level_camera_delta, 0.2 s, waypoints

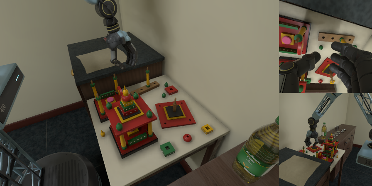R -99 392 734, 21 98 -4, 78 -14 61, 24, tips 0 -24 175, 30 22 178, 0 23 178, -30 22 178. Base. Camera 1364, -4 63 77, 100 7 0

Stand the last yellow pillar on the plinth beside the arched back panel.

R548500518501504499501t500500499i500501500m500500500r500500500 B500500500
